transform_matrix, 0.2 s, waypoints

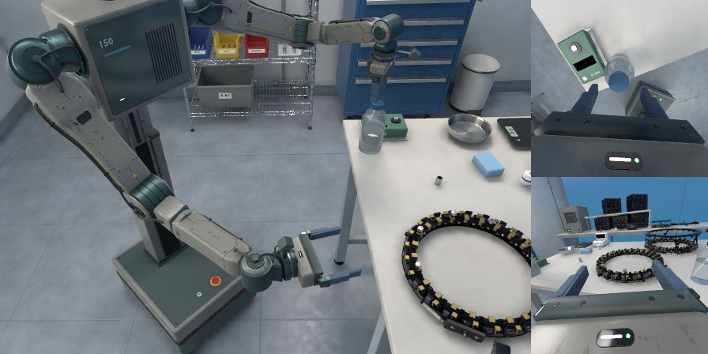R 775 61 169, 50 87 0, 87 -50 0, 110. L 495 591 230, 2 2 -100, 28 -96 -1, 72. Camera 1066 -444 933, -54 49 -68, 70 71 -3
right matrix: -0.001 0.865 0.501 0.775 0.001 -0.501 0.865 0.061 1.000 0.001 -0.001 0.169; gripper: 0.110
left matrix: 0.959 0.284 0.020 0.495 0.283 -0.959 0.018 0.591 0.024 -0.012 -1.000 0.230; gripper: 0.072

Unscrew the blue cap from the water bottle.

right matrix: -0.001 0.865 0.501 0.775 0.002 -0.501 0.865 0.061 1.000 0.001 -0.001 0.170
left matrix: 0.958 0.287 0.005 0.495 0.287 -0.958 0.008 0.592 0.007 -0.006 -1.000 0.203
